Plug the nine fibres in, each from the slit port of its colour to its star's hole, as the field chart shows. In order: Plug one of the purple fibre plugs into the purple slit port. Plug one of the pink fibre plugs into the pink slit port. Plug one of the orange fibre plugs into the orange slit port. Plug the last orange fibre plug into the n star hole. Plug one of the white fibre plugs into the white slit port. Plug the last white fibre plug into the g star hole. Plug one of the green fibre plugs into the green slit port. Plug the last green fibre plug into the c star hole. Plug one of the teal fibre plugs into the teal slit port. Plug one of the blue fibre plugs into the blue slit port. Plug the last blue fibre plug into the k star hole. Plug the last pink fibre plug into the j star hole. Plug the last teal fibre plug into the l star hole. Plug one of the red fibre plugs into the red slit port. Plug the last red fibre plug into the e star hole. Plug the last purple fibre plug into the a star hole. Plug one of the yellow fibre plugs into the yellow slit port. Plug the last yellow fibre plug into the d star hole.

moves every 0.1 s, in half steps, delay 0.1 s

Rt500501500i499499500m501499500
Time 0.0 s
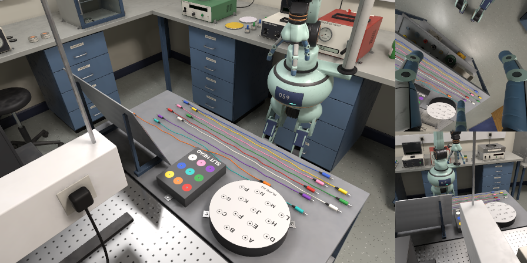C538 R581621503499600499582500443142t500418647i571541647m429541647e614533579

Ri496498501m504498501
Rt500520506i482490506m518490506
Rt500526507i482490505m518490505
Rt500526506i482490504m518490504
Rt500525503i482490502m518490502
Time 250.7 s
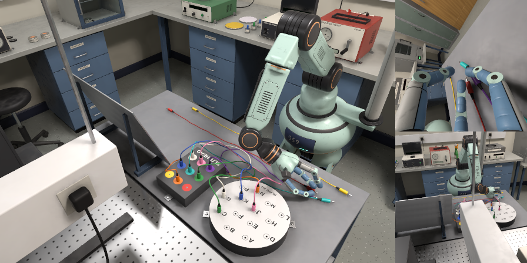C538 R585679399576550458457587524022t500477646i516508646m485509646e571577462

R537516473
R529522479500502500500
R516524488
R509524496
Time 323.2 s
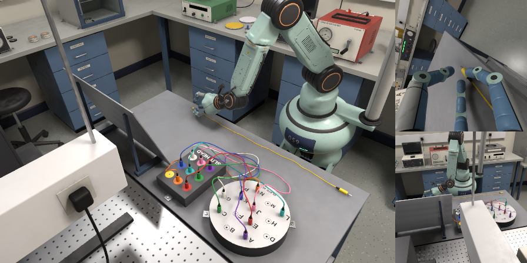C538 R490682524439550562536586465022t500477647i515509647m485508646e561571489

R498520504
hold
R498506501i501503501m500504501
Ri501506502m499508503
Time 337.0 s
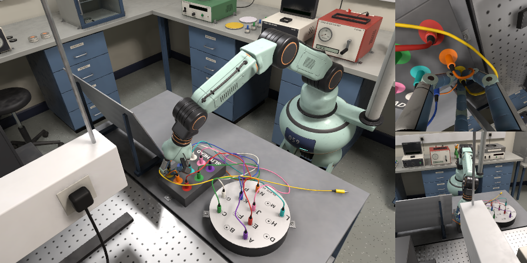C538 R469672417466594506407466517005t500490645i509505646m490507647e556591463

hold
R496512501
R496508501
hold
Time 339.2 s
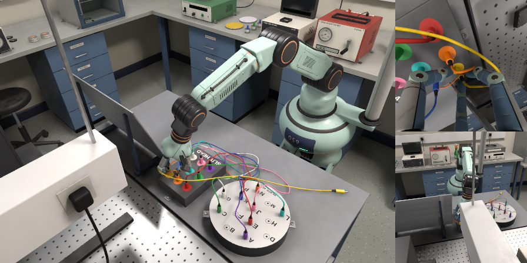C538 R469666417467594506407467517024t500475644i515508646m485510647e558587465

R576428507496500478500t500503503i500500501
R607454512494500467500
R623480513494500460500
R627496515494500457500
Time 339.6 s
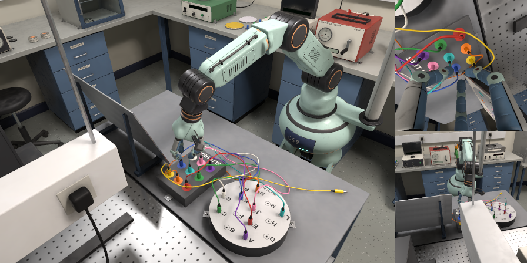C538 R488653419485599502403485517023t500477647i515509647m485509647e566575470

R627504515493502456500
R628508513493502453500
R627512509493500453500
R624514501493500453500
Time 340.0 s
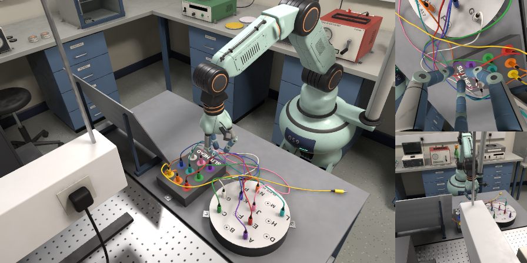C538 R516654422516599497403516518022t500477647i515509647m485509647e573568475

R629520493492500451500
R625524486492500451500
R622530478490500453500
R622534471490500453500
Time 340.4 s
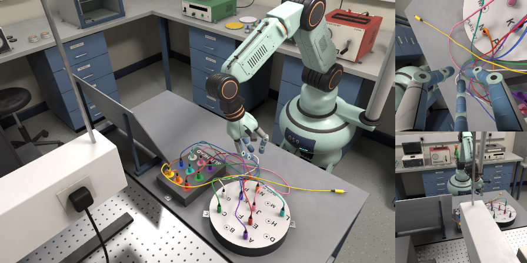C538 R544658420547588492414548516022t500477647i515509647m485509647e575567474

R623538468492502454500
R619538466493502456500
R619542466492500459500
R610544468493500463500
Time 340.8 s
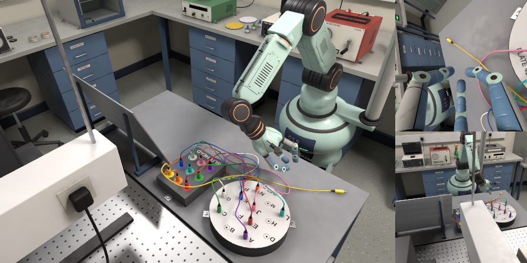C538 R570666412572568487433574512022t500477647i515509647m485509647e574571468

R596546475494502467500
R572544483495502476500
R549542489498500487500
R534536493498500494500
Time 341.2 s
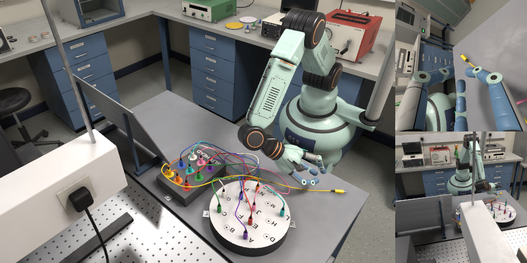C538 R589675407584551485450586510022t500477647i515509647m485509647e573578460

R518520497
hold
hold
hold
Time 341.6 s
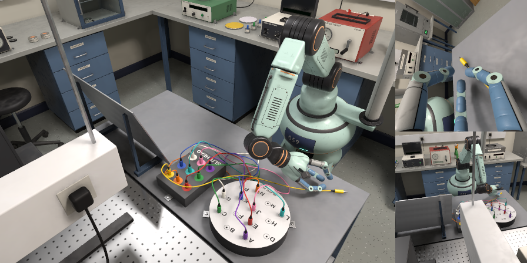C538 R592678407585550484451587509022t500477647i515509647m485509647e573579459

R517502493500498500500
R535504487
R543510484500496500500
R543514484500496500500
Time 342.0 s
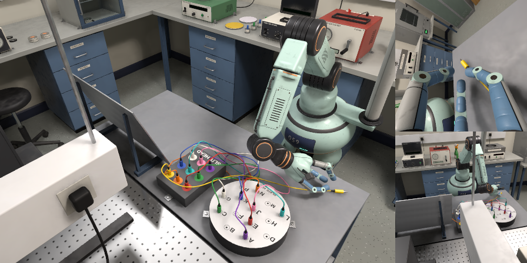C538 R597679405585550485451587508022t500477647i515509647m485509647e575579457

R532520487500496500500
R521524492
R510524497
R503520500
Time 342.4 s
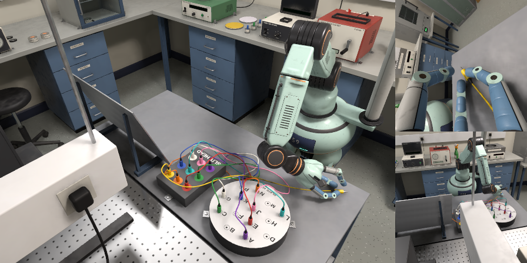C538 R603683403586550488451587507022t500477647i515509647m485509647e576582453

R500510500
R500506500i500503500m499503500
Ri500507501m499506501
Ri500510501m499509501
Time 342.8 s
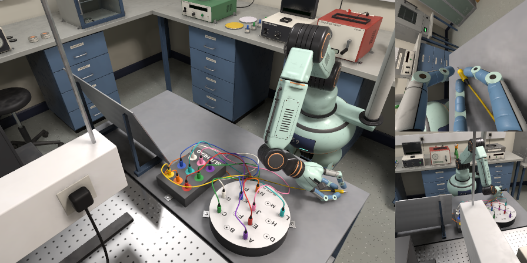C538 R603685403586550487451587507020t500477647i515505646m486505646e576583453

Ri501513502m498512502
Ri490503499m510502499
Ri483495491m517494491
hold
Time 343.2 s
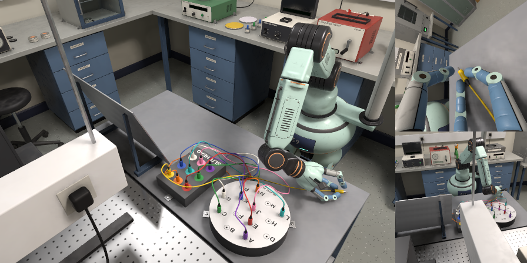C538 R604685403586550487450587507018t500477647i512506646m487507646e576583453

Ri487498493m513497492
Ri489501495m512500494
hold
hold
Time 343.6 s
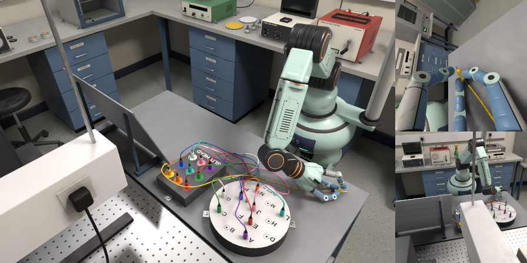C538 R603685403586550487451587507014t500477647i511503644m489503644e576583452

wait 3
Ri484494490m516494490
Ri484495490
Rm516495490
Ri485498492m515498492
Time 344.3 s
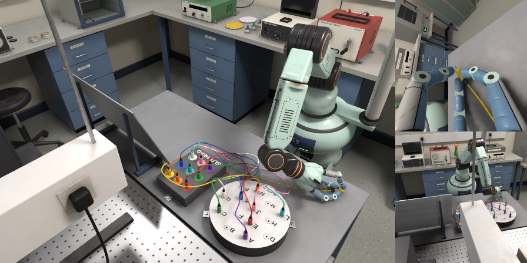C538 R604685403586550487451587507014t500477647i511501643m489500643e576583452

hold
Rm515499493
hold
hold
hold
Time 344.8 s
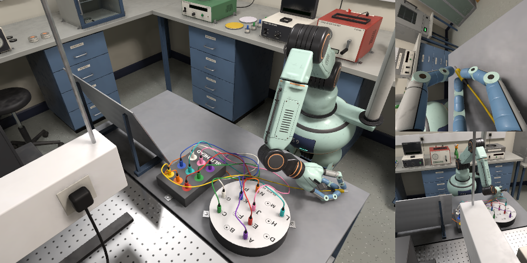C538 R604685403586550487451587507014t500477647i511501643m489500643e576583452

R496484501
R488466501501500502500
R477448499498496511500
R469436495495492524500
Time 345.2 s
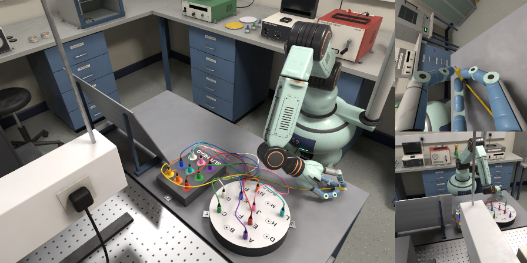C538 R602681403585551488449586507014t500477647i511501643m489500643e577578456

R457432482493488537500
R445432468491484546500
R440444457490482551500
R440456455490484551500
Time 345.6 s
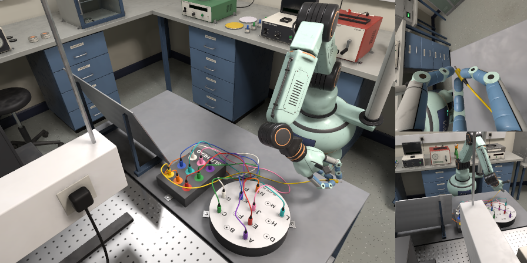C538 R591667398568573491427568496014t500477647i511501643m489500643e585568463

R440464452489484553500
R442470451489482553500
R444474449490482554500
R445474451490484554500
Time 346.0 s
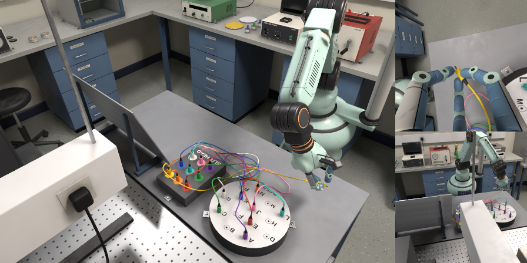C538 R577660388536593492408535482014t500477647i511501643m489500643e590566464

R445476451489484553500
R443476452489482553500
R443478452490482554500
R441480449490482554500
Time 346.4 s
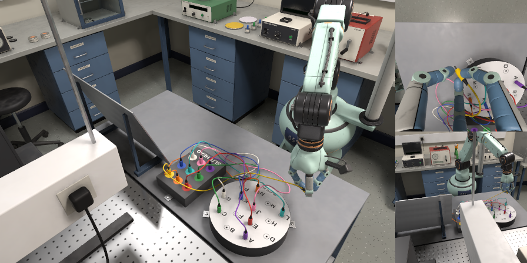C538 R564654378501599486405496469014t500477647i511501643m489500643e593565463

R437486447490482554500
R435498448489484553500
R435522448489484553500
R443542455490484547500
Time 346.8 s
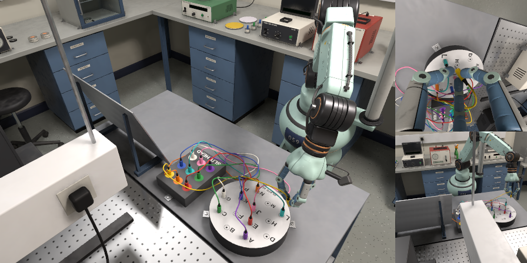C538 R549652366465591477418459460014t500477647i511501643m489500643e595568458

R458556466493488535500
R474556482496494518500
R484550492497498510500
R489540495
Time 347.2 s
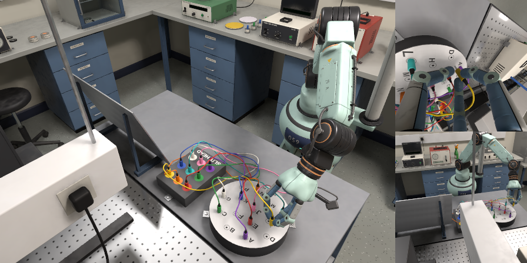C538 R540662359449581470432441457014t500477647i511501643m489500643e593573452

R495522496
hold
hold
hold
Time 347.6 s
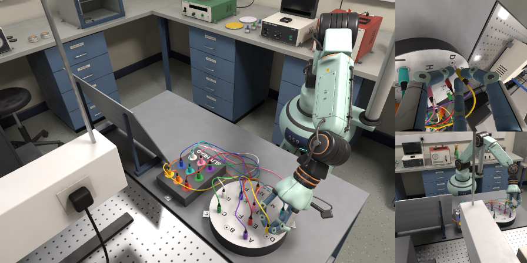C538 R539666359448580470432440457014t500477647i511501643m489500643e593575451

R504506502
R506512501
R503510500
R500508500
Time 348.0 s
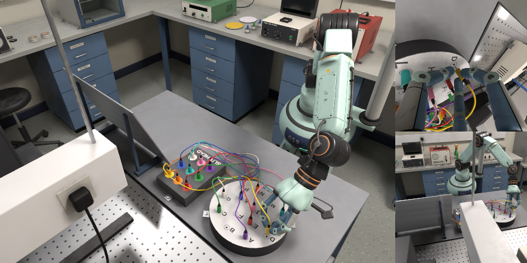C538 R540667359448580470432440457014t500477647i511501643m489500643e593575451

R497506502
R494506502
R496506501
R497506500
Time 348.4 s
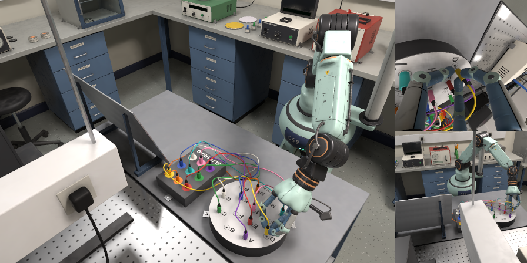C538 R539668359448580470432440457014t500477647i511501643m489500643e593576450

R498510501
R500512500
R503512500
R503514500
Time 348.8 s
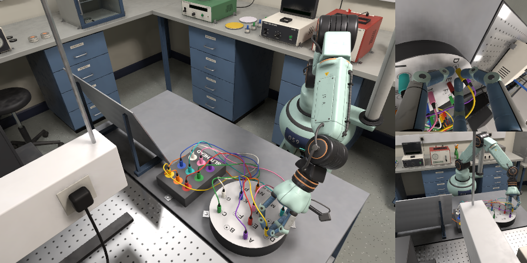C538 R539670359448580470433440457013t500477647i510502643m489500643e592576450

hold
hold
Ri503502499m497503499
Ri507504499m493504499
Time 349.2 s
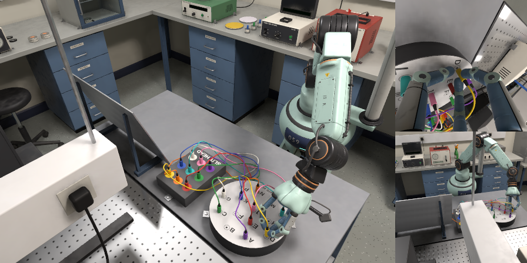C538 R539670359448580470433440457014t500477647i511503643m489501643e592576450

Ri507504499m493504499
Ri507504499m493504499
Rt500498501i508505499m491505500
Rt500497501i507504500
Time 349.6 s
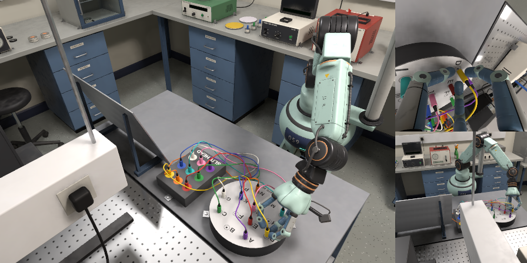C538 R539671359448580470432440457025t500479646i519507641m481506641e592576450

Ri504502501m496502501
Rt500496502
R500502500t500495502
hold
Rt500494502
Rt500493502
R499502498503500498500t500499500i500504504m500506504
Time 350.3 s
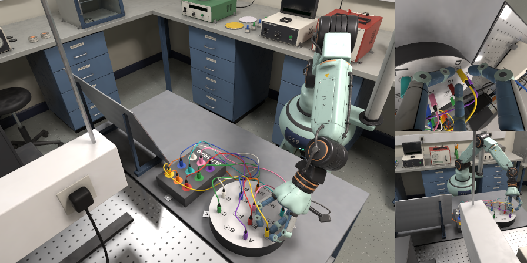C538 R539671359448580470432440457032t500478646i523510642m477508642e592576450

R493500497512500482500i496502504
R489498495520500466500i500503503
R490494493523500456500i498500501m502500501
R493494490523500456500i498499501m503498501
